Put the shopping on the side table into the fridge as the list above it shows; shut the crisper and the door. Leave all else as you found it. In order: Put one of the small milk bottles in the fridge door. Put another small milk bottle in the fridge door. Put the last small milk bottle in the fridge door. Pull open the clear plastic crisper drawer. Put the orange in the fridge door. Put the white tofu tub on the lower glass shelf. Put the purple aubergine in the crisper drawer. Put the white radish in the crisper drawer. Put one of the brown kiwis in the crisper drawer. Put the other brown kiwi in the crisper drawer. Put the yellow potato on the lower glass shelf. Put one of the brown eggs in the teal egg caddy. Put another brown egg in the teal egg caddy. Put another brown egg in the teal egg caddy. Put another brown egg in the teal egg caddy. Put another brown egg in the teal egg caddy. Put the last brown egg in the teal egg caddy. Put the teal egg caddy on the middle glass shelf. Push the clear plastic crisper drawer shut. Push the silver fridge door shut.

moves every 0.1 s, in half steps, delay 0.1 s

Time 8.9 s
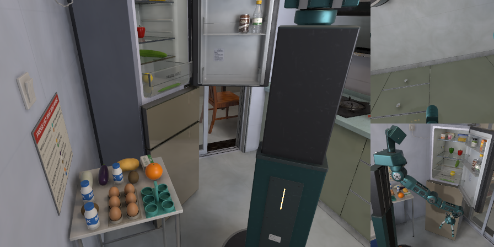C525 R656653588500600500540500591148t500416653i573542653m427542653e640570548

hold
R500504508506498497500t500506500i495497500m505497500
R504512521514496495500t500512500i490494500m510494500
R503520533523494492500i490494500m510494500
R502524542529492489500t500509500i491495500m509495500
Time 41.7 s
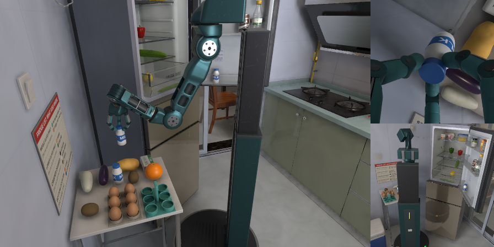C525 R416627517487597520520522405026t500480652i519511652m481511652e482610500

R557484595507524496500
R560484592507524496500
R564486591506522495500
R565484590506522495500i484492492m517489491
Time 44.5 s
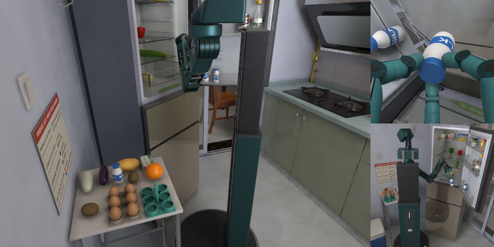C525 R529579634531588535413542473026t500480652i519511652m481511652e504589571

R588456552516508496500t499512495i483493492m517489491
R589462553516506499500t499512495i483493492m517489491
R589472559514504500500t499512495i483493492m517488491
R586486565511498503500t499512495i483493492m517488491
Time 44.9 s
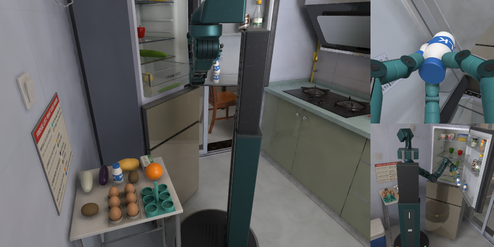C525 R549570646535584542412545484026t500480652i519511652m481511652e515581579

R573510563501490507500t499512495i483493492m517488491
R558532558491484511500t499512495i483493492m517488491
R540544545481480512500t499512495i483493492m517488491
R526550533476476509500t499512495i483493492m517488491
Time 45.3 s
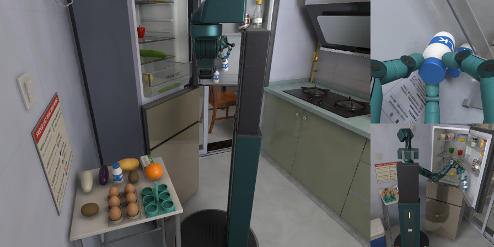C525 R565571660529585544411541479026t500480652i519511652m481511652e527574583

R515552524474474508500t499512495i483493492m517488491
R509552519476476506500t499512495i483494492m517488491
R505550511484484504500t499512495i483494492m517488491
R503548509490490501500t499512495i483494492m517488491
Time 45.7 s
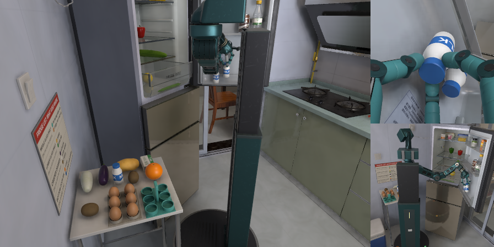C525 R569582665516594531414529457026t500480652i519511652m481511652e534568585

R501536504496494501500t499512495i483494492m517488491
R500524503t499512495i484494492m517488491
Rt499512495i484494492m517488490
R499504499t499512495i484494492m517488490
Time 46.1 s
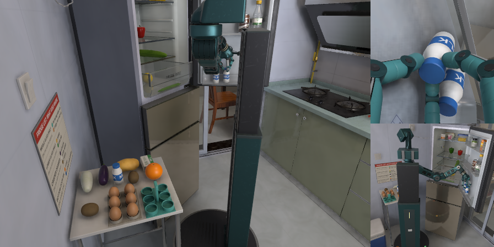C525 R570591667514595527416526452026t500480652i519511652m481511652e535569584

Rt499512495i484494492m517488490
Rt499512495i484494492m516488491
Rt499509496i487495494m513491493
Rt500503499i496498498m504497498
R499500499t500499500i501500500m499500500
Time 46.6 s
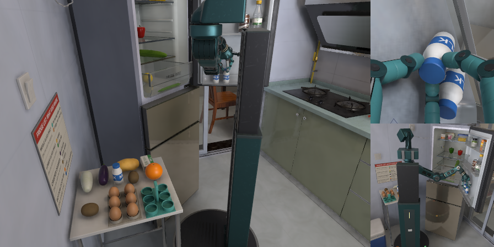C525 R570591667514595527416526452026t500480652i519511652m481511652e535570584

Rt500499500i501501500
R500500500t500498500i502501500m499501500
Rt500498500i502501500m498501500
Rt500493500i505503500m495503500
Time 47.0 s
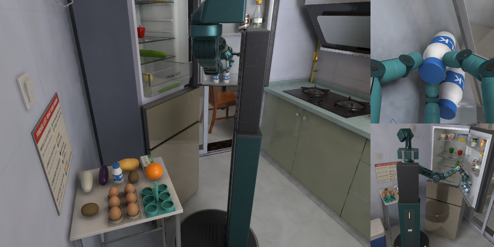C525 R570592667514595527416526452030t500478653i521512652m479512653e535570584

Rt500492500i506503500m493504500
Rm495503500
Rm498501500
R499496499
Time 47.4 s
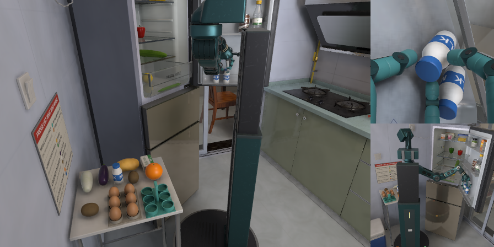C525 R570592667514595527416526452044t500470653i526515652m473516653e535570584

R497478494
R492460488
R481454480496498498500
R468462469492494497500
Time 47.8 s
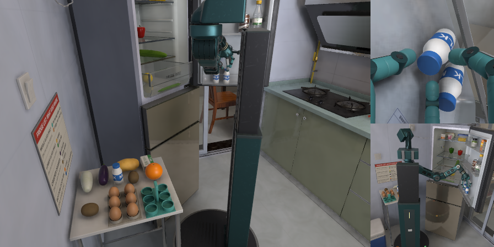C525 R569587666514595527416526452046t500469653i527516653m473516653e535569584

R446480457486488494500
R425502447482484492500
R414520444479482492500
R411532444479480492500
